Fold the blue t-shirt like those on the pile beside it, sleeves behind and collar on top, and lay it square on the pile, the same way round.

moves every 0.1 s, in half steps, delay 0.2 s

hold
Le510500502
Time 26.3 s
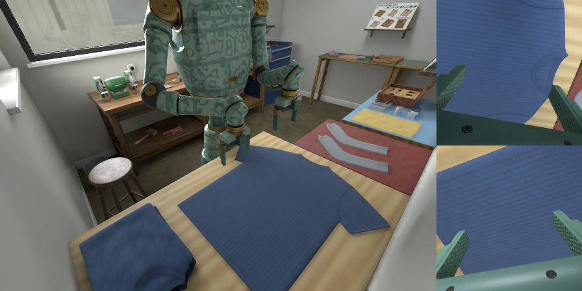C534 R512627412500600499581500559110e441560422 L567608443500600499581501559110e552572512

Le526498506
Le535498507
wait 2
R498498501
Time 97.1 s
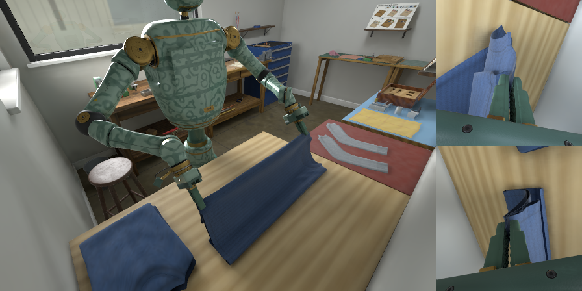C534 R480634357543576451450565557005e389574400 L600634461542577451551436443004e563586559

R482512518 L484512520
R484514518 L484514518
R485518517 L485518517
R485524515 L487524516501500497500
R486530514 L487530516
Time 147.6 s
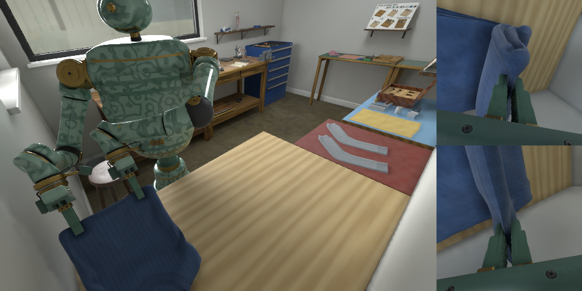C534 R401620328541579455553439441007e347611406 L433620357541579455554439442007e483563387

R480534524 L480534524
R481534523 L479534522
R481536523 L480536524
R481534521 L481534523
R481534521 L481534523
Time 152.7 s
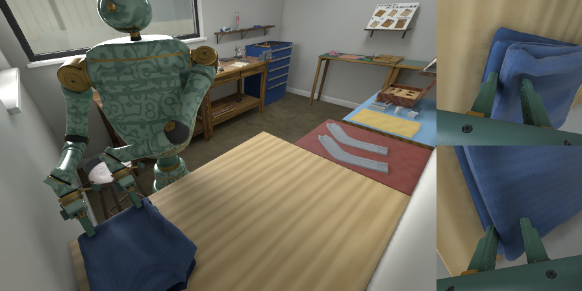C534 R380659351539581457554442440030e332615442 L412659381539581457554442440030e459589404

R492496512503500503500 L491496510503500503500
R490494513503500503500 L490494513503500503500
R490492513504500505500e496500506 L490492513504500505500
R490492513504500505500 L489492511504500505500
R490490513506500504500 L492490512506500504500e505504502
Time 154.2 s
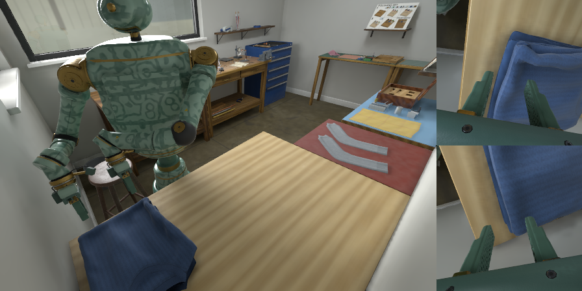C534 R375643359525593471562462431054e325611434 L408643388525593472562463431054e467587400

R512464502507500506500e502492462 L510464502507500506500
R513466501507500506512e503492460 L513466501506500504512
R513468499506498504500e500490459 L513468499506498504500
R512468497506498504512e498486458 L514468496505498502512
R513468499506500504500e500484459 L514468496503500503500
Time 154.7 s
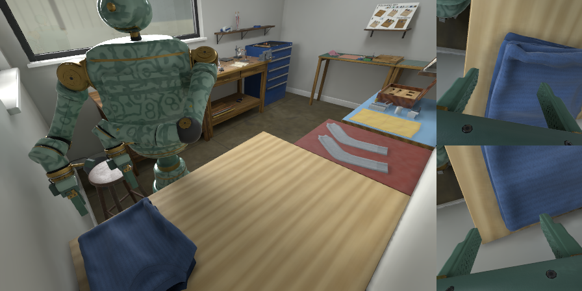C534 R378634359520595477564469429078e324608424 L411634389520595478564470429078e472582396

R514470498e499484461 L514470498503500503500
R514472498503500503500e499484461 L514474498503500503500
R512476497 L512476497
R507486497 L507486497
hold
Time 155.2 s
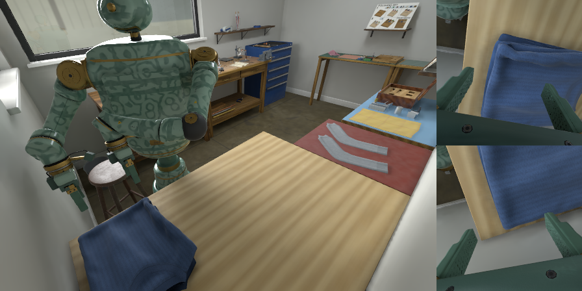C534 R382626358517597480564474428090e324604413 L414626388517597480565474428090e477577393

R501498502
L501500502
L504500498503500501503
L516504487503500503500
L526510474507500506506
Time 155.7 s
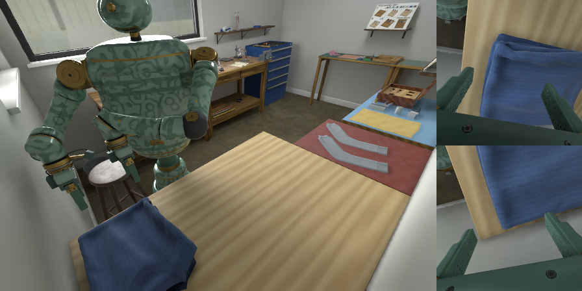C534 R382626358518597480564474428090e324604412 L415626387517597481565474428092e478576392

L532516467508500508500e542536517
L533520465508500510506
L533524465510500509500
L532528467511500511506
L527532471511500511500
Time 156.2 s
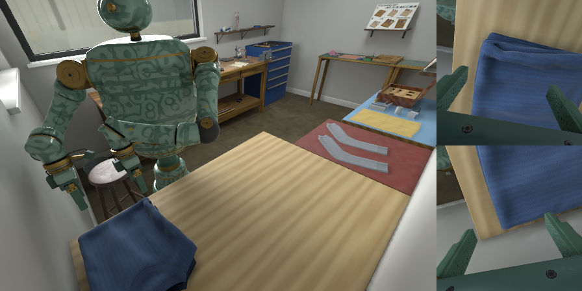C534 R382626358518596481564474428090e324604412 L423631378510599489566485426104e488585396

L523534477508502510500
L516538482506502508500
L512542486505500507500
L507542491e498528522
L504542494503500503500e496526521
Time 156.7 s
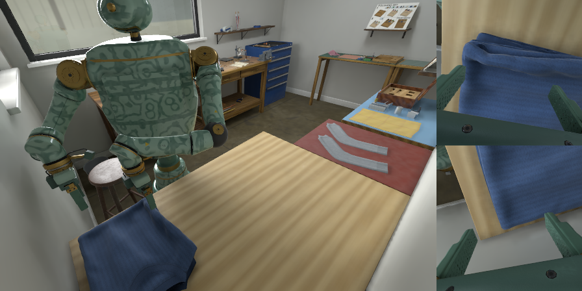C534 R382626358518597481564474428090e324604412 L428641372502600498566497425110e493592402

L503538497
L501532497501500502500
L500518500
L500504500
hold
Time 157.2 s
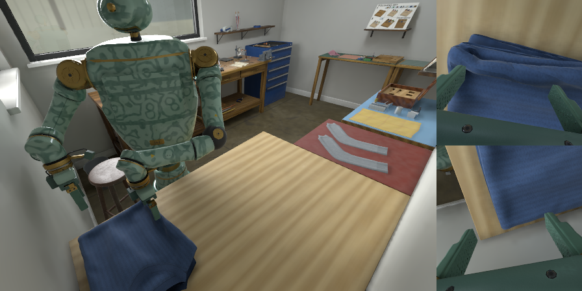C534 R382626358518597481564474428090e324604412 L429650371500600501566500425110e492597406

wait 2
L500504500
L500510500
L501510502
L499510503
L501510502
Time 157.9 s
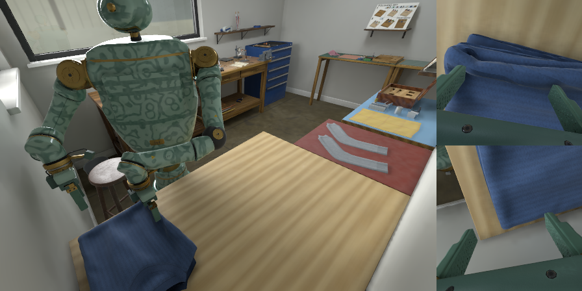C534 R382626358518597481564474428090e324604412 L429652370500600500566500425110e492598407

L500510500
L500512500
L500510500
L501510502
L501510502
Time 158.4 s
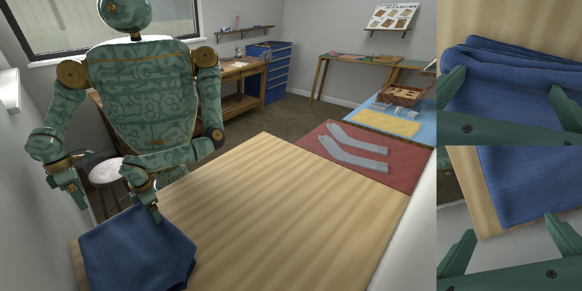C534 R382626358518597481564474428090e324604412 L429655371500600500566500425110e491599408

L500510500
L500510500
L501512502
L501512502
L500510500
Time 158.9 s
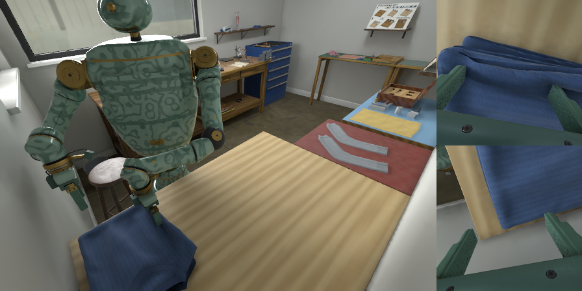C534 R382626358518596481564474428090e324604412 L429658371500600500566500425110e491600409

L500510500
L500512500
L500512500
L500500500
hold
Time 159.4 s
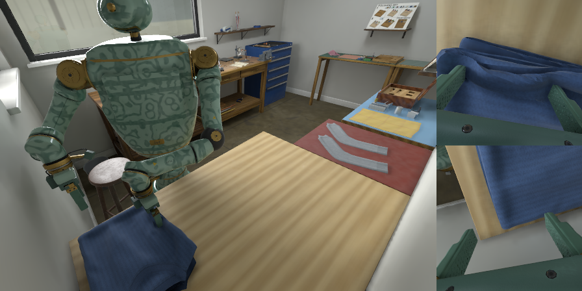C534 R382626358518596480564474428090e324604412 L429661371500600500566500425110e490600409

hold
hold
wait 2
L500500500
L500492500
L500482500
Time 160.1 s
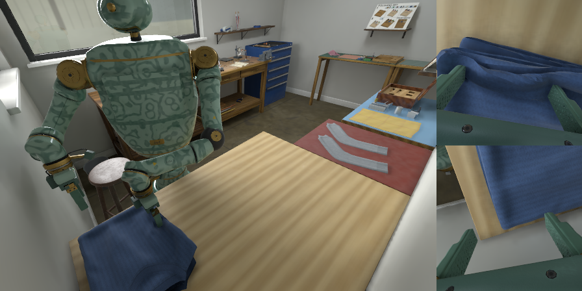C534 R382626358518596480564474428090e324604412 L429660371500600500566500425110e490600409

L500474500
L500470500
L500466500
L500464500
L500466500
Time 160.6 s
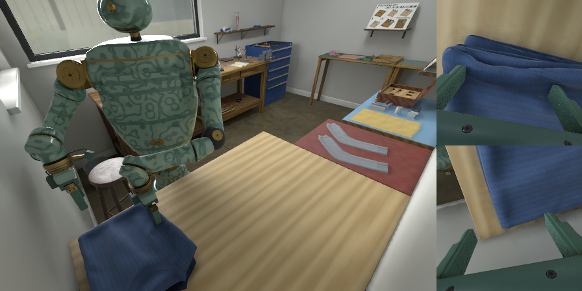C534 R382626358518596481564474428090e324604412 L429653371500600500566500425110e492598407

L500468500
L500472500
L500478500
L500488500
hold
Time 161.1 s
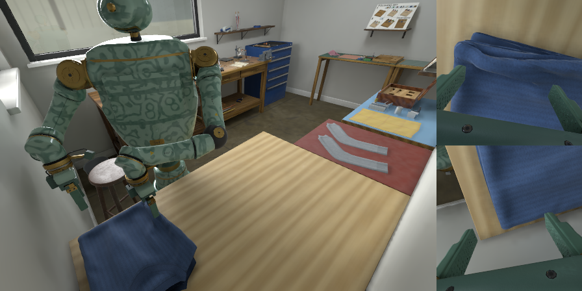C534 R382626358518596481564474428090e324604412 L429645370500600500566500425110e493595404

hold
L511500489
L521502478
L526506474
L525510472
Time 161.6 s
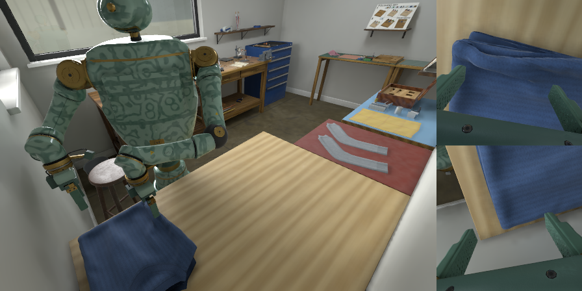C534 R382626358518596480564474428090e324604412 L431645368500600500566500425110e494594404

L522516476
L518522482
L514526488498498501500
L510526492
L505514496
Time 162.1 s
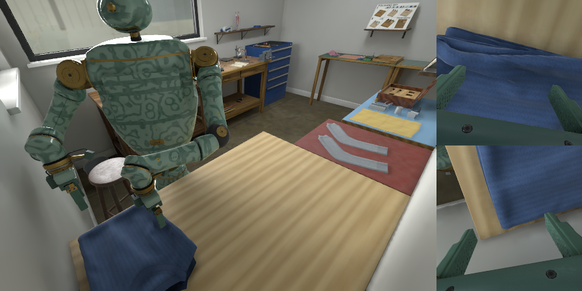C534 R382626358518597481564474428090e324604412 L436650362500600500566500425110e495595405

hold
hold
L501502502
L501506502
L500508500
L498510501
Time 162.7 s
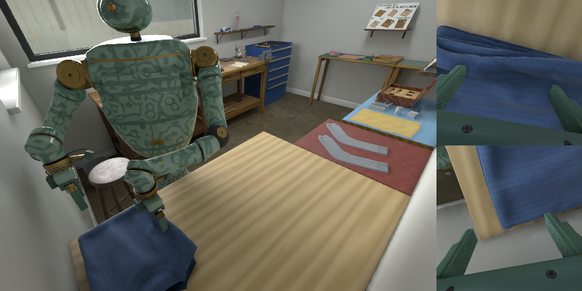C534 R382626358518596481564474428090e324604412 L437653361500600500567500426110e495596405

L498510501
L501510502
L503510501
L502510499
L500510500
